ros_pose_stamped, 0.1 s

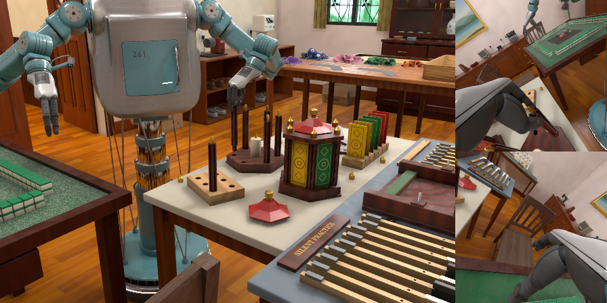R 474 -346 230, 0 0 -100, 100 0 0, 96, tips 15 -12 123, 21 106 124, 4 106 125. L 382 210 201, -18 -11 -98, -55 83 1, 9, tips 15 -28 125, 15 -61 126, 6 -45 63. Base. Camera 1648 -318 544, -87 35 -34, 37 93 -1
right_pose: {position: {x: 0.4739, y: -0.3463, z: 0.2302}, orientation: {x: 0.707, y: 0.707, z: 0.000, w: 0.000}}
right_gripper: {position: 0.0960}
right_thumb: {thumb_x: 0.0150, thumb_y: -0.0120, thumb_z: 0.1231}
right_index: {index_x: 0.0212, index_y: 0.1056, index_z: 0.1243}
right_middle: {middle_x: 0.0040, middle_y: 0.1063, middle_z: 0.1253}
left_pose: {position: {x: 0.3822, y: 0.2098, z: 0.2014}, orientation: {x: 0.288, y: -0.952, z: 0.027, w: 0.103}}
left_gripper: {position: 0.0094}
left_thumb: {thumb_x: 0.0151, thumb_y: -0.0284, thumb_z: 0.1247}
left_index: {index_x: 0.0153, index_y: -0.0607, index_z: 0.1263}
left_middle: {middle_x: 0.0063, middle_y: -0.0449, middle_z: 0.0626}
base: {forward: 0.0000, left: 0.0000, turn_left: 0.000}

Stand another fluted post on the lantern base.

right_pose: {position: {x: 0.4738, y: -0.3463, z: 0.2302}, orientation: {x: 0.707, y: 0.707, z: 0.000, w: 0.000}}
left_pose: {position: {x: 0.3821, y: 0.2099, z: 0.2004}, orientation: {x: 0.288, y: -0.952, z: 0.027, w: 0.103}}
left_gripper: {position: 0.0000}
left_thumb: {thumb_x: 0.0160, thumb_y: -0.0376, thumb_z: 0.1224}
left_index: {index_x: 0.0165, index_y: -0.0513, index_z: 0.1236}
left_middle: {middle_x: 0.0063, middle_y: -0.0450, middle_z: 0.0626}
base: {forward: 0.0001, left: 0.0000, turn_left: 0.000}
